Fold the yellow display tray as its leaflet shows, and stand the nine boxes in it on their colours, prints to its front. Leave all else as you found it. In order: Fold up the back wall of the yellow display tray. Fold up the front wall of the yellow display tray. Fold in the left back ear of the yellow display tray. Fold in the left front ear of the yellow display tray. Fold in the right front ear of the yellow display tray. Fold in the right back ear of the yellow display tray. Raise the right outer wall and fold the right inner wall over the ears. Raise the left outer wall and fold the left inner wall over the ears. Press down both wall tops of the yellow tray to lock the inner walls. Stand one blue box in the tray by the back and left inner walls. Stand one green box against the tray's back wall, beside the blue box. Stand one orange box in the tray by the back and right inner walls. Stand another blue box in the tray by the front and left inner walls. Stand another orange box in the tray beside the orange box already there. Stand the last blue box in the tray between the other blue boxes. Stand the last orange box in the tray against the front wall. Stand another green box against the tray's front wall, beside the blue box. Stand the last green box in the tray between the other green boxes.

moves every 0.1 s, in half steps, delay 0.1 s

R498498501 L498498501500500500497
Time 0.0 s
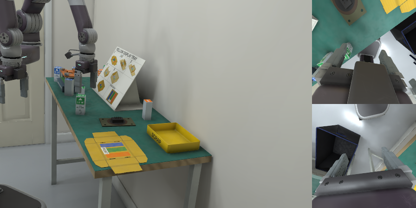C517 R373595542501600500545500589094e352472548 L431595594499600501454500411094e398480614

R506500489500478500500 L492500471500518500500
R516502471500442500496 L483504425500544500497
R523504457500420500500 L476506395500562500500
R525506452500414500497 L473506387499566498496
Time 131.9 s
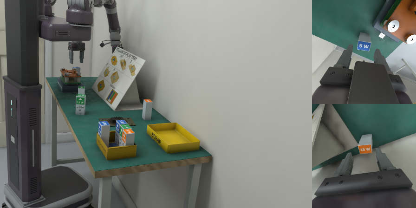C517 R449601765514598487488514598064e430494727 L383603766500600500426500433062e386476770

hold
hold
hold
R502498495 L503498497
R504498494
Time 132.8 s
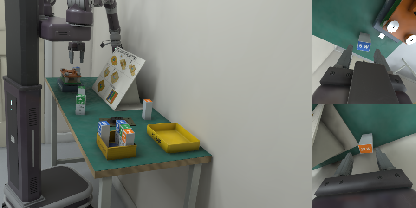C517 R450602765514598488488514598064e430494727 L384603765500600500426500433062e387476769

R503536497 L497534499
R504552498503500501497 L500548500
R502556499 L500554500500500500497
R500540496500500500496 L499538498
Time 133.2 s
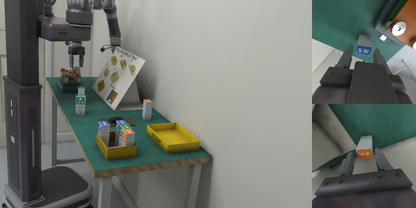C517 R450611765513598488489514598058e431501727 L383611766500600500426500432056e388483771

R498516496 L498514496502500499497
L500502496
L500498496500500500497
R501498497
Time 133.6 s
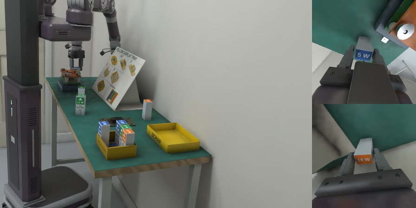C517 R450614765513598487489514598054e431506727 L383615766500600500426500432050e388488772

R502498499500500500497 L500498500500500500497
hold
R498498496502500499497 L499498498500500500497
L500498496
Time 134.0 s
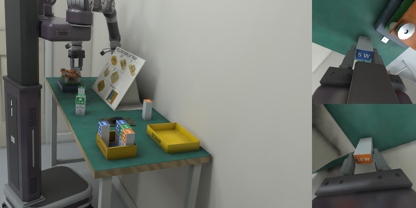C517 R450614765513598487489514598048e431506727 L383615766500600500426500432044e388488773

R498498496500500500497 L500498496502500499497
R501498497
R501498497500500500497 L499498498500500500497
hold
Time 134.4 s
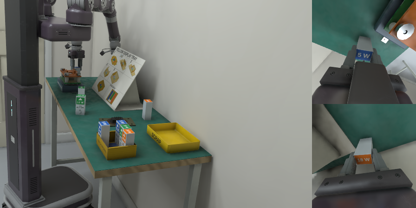C517 R450614765514598488489514598045e431506727 L383615766500600500426500432041e388488772

R499500498500500500497 L501498497500500500497
hold
R501500497500500500497
L499498498501500502497
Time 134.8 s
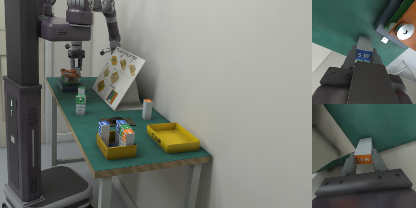C517 R450614765514598487489514598044e431506727 L383615766500600500427500432041e388488772

hold
R501500497500500500497
hold
hold
R500500496502500499500
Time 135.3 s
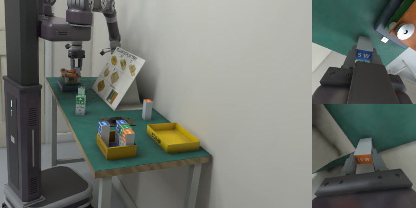C517 R450614765513598487489514598044e431506727 L383615766499600500427500432041e389488772

hold
hold
R500486500
R495470504500502500500 L501492497500496500500
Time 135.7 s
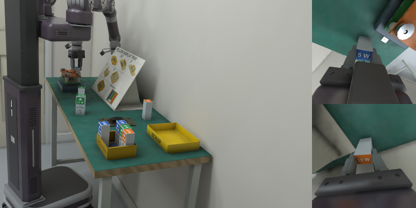C517 R450614765513598488489514598044e431506727 L383615766499600500427500432041e389488772

R484448509502512499497 L500460496493480505500
R472430512503524501500 L498426494486462513500
R466410517504528500500 L497426493485446515500
R465398520504530500500 L497444493486436517500
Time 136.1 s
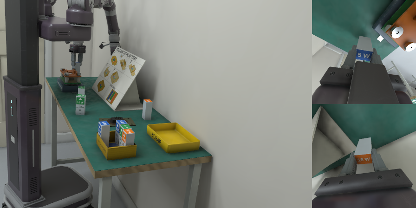C517 R447604767512599488498512599043e429497727 L383607766495600495437493422041e388480771

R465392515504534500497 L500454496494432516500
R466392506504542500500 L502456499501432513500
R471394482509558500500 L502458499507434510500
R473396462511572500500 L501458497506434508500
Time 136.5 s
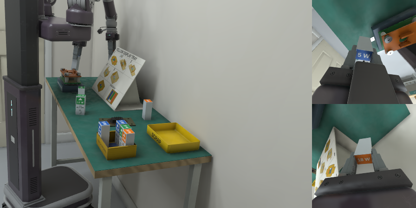C517 R439579770509599490529507595043e425480725 L383595765490598486489485402041e387470770

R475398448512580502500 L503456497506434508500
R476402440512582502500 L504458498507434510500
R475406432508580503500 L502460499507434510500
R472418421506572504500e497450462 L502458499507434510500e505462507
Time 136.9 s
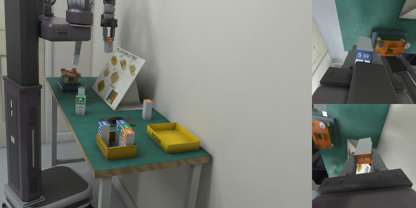C517 R433558759504600496578500563043e423456713 L384586765489598486538491408041e385461767

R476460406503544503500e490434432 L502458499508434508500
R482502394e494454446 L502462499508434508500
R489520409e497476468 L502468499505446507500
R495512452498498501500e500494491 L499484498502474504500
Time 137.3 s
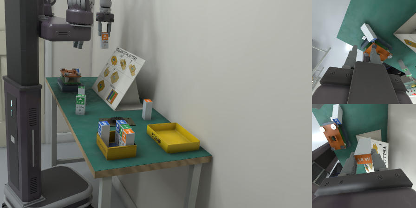C517 R429552740501600498591500540043e420441699 L384578766490599487578500437038e384453766

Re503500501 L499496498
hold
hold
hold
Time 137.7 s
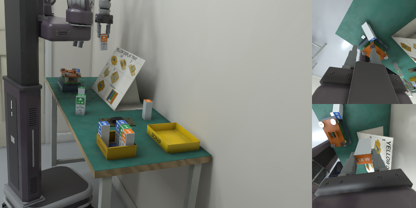C517 R428554737500600498591501541043e420440698 L384577766490598486582500442038e383451765

hold
R495512459502506499500 L502512488502536495500
R493530424502514499500 L504528483502570490504
R495538413503518501500 L505532481502584490500
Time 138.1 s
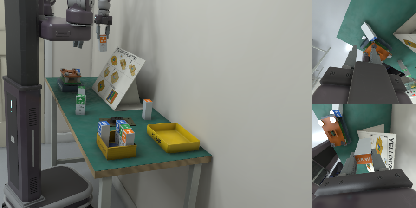C517 R428556731501600498592500538043e420440697 L384579765490599488570499428038e384452765

R497542414503518501500 L505530481502584490500
R498544416503516501500 L505530481503584492503
R497542423502514499500 L502532480504584494505
R498526451500510500500 L501532478505586496500
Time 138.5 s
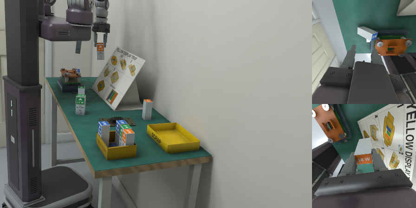C517 R427566713500600500597500526043e423441696 L386586761492600496513497401047e386458760

R499508483500504500497 L501532478505586496503
L500532480504584498500
L500532480505584502500
L502532480505584502500
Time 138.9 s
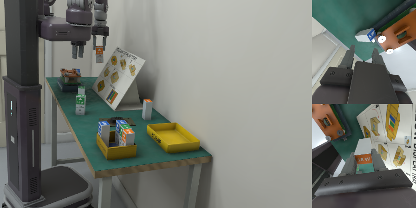C517 R427568709500600500597500523042e424442697 L386593758494600503457500410050e382466750

L501532478506582504505
L499530478507580506500
L501528482507574506500
L502518488503550503500
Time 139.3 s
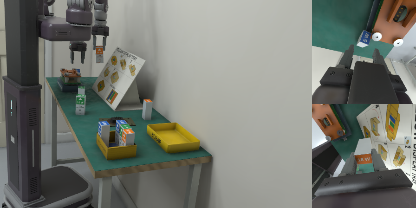C517 R427568710500600500597500523042e424442697 L387600754495599511412501453055e379475740

L501506493500520500500
L499500498500504500500
hold
hold
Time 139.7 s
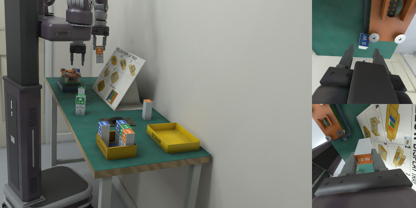C517 R427568710500600500597500523042e424442697 L387603753496599513403500474055e380477739

hold
hold
R497500499 L497498497
hold
hold
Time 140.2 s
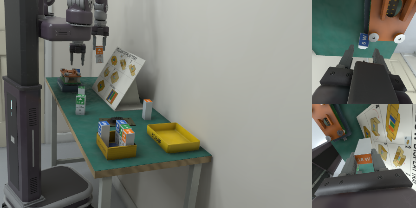C517 R427568710500600500597500523042e424442697 L387603753496599513404500474055e380477739

L500522504497498499497
L498544510497498499497
L498550510
L499546507499500498497
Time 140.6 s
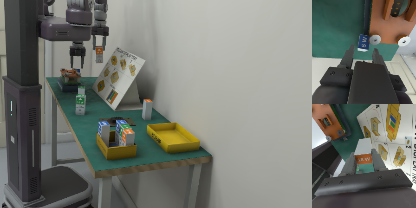C517 R427568710500600500597500523042e424442697 L387609754496599512404499473052e382481742

L498544505499500498497
R498498496 L497542503
L498524501502500499500
L499506498
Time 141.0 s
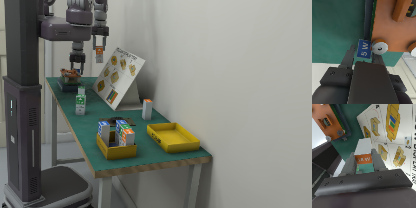C517 R427568710500600500597500523042e424442697 L386619756496599511404499473049e384491746

hold
L499498498500500500497
L499498498500500500497
L499498498500500500497
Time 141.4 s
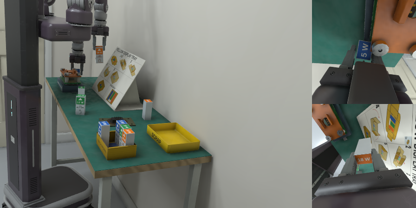C517 R427568710500600500597500523042e424442697 L386619755496599511404500473046e384492746

hold
L499498498500500500497
hold
L499498498500500500497
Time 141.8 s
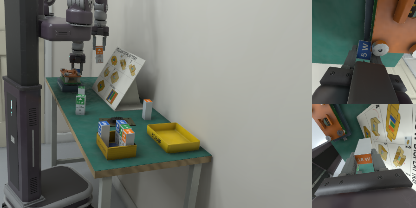C517 R427568710500600500597500523042e424442697 L386619756496599511404500473040e384492746

hold
L499498498500500500497
hold
L498498501499500498497
L496494506487500495497
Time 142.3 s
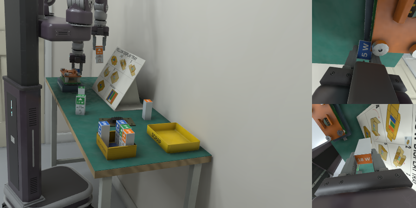C517 R427568710500600500597500523042e424442697 L386619756496599511404500473036e384492746

L495488513473500492497
L493488518468500492497
L492490521468500492497
L493494518467500490497
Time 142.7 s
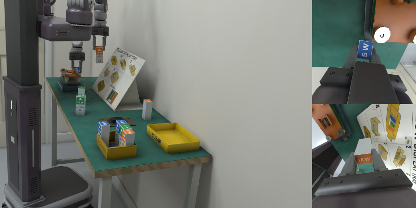C517 R427568710500600500597500523042e424442697 L385617759502600492404499473036e378491754

L495496518467500490497e477512569
L495496518467500490497e481518572
Re500500500 L493498518467500490497e476526561
L493500518470500491497
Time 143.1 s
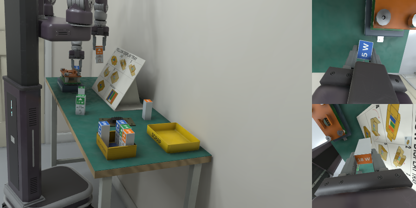C517 R427568710500600500597500523042e424442697 L384617763509594467404500473036e373493769

L493500518470500491497
L494504516467500490497
L494508516470500491500
L495508509482500495500
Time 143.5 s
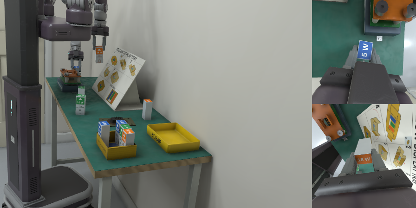C517 R427568710500600500597500523042e424442697 L383617767515582445404500473036e368502779

L498504501
L500500496
hold
L500500496500500500500
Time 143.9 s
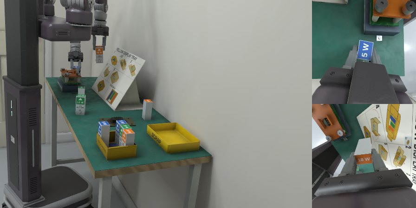C517 R427568710500600500597500523042e424442697 L383618768517579441404500473036e366507781

hold
L501500497500500500519
hold
hold
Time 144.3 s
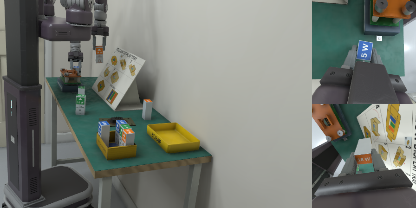C517 R427568710500600500597500523042e424442697 L383619768517579441404500473054e366507781

hold
L498494501
L493468514
L490442528503498501500
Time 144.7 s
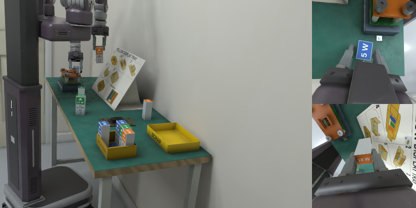C517 R427568710500600500597500523042e424442697 L382618769517579441404500473055e366507781

L493436525514490511500
L496444515528480520503
L501458502540470526500
L503470492545462528500
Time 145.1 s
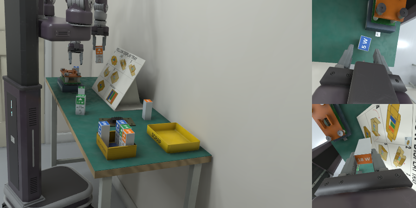C517 R427568710500600500597500523042e424442697 L381607774515586452406496465058e365491779

L502480488538454527500
L502486490529444522500
L502494490521438519500
L502498488513434516503
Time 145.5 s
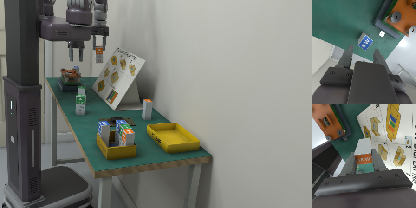C517 R427568709500600500597500523042e424442697 L382602772507599485430494429058e370477768

L502498488509432511500
L502500488508430509500
L502502488506430508500
L503502488505432507500
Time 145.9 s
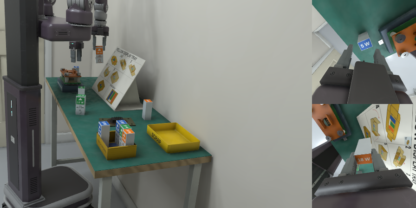C517 R427568710500600500597500523042e424442697 L382602770502600495476496403061e375475765

L503502488506432504500
L502502490506436504500
L501500493503460503500
hold
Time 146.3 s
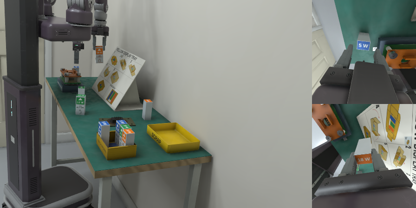C517 R427568710500600500597500523042e424442697 L383603769500600500524500403061e377476762

L499498498
hold
L499502498500500500497
L498516501
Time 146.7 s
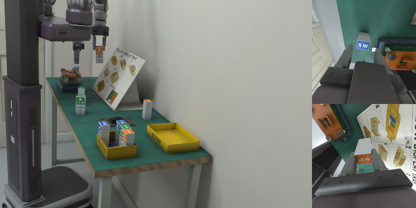C517 R427568710500600500597500523042e424442697 L383603769500600500526500403061e378476761

L499534503501500497497
L498550501
L500554500500500500497
L499536498500500500500
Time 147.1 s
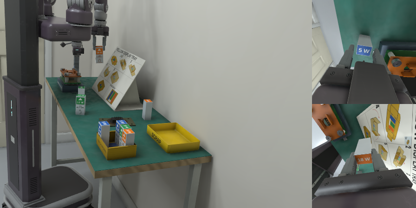C517 R427568710500600500597500523042e424442697 L382612769500600500526500404052e377483762

L499514498
L499502498
hold
hold
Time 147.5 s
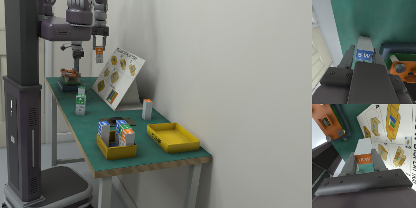C517 R427568710500600500597500523042e424442697 L383615769500600500526500404052e377488762

L501498497500500500497
hold
L499498498500500500497
hold
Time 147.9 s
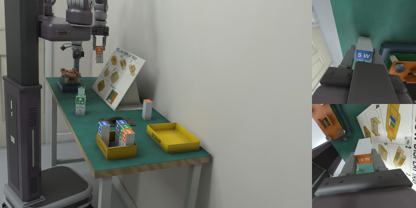C517 R427568710500600500597500523042e424442697 L383615769500600500526499404049e377488762

L499498498502500499497
hold
L498500496500500500497
hold
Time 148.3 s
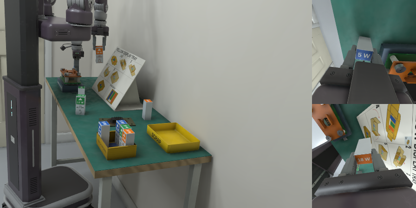C517 R427568710500600500597500523042e424442697 L383615769501600500526500404041e377488761

L499498498500500500497
hold
L499498498500500500497
hold
hold
L499498498500500500497
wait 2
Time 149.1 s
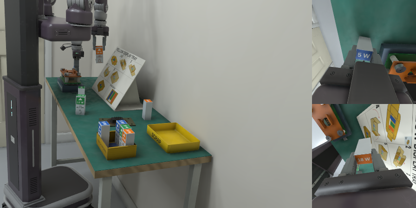C517 R427568710500600500597500523042e424442697 L383615769501600500526500404041e377488762

hold
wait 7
L501460497500488500500
L501424497500476500500
L501424497500466500500
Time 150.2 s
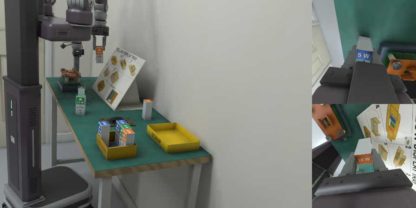C517 R427568710500600500597500523042e424442697 L383610769501600500532500405041e377485762

L500444496500460500500
L503454497500456500500
L504458498500456500500
L501458497498458501500
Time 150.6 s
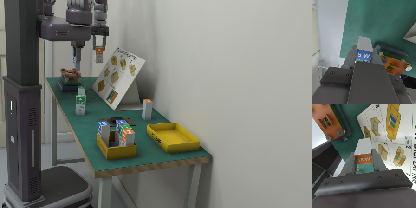C517 R427568710500600500597500523042e424442697 L383598769501600501559500419041e377472761

L500458496498458501500
L500460496500458500500
L503460497500458500500
L503458497500458500500
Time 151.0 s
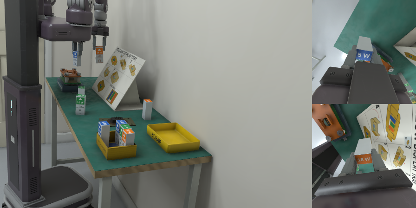C517 R427568710500600500597500523042e424442697 L384589769500600501581500442041e378463761

Re499500498 L500458496500458500500e508460509
Re498500496 L501458497500458500500e507460510
Re498500496 L501460497499458498500e508460509
L500460496500458500500
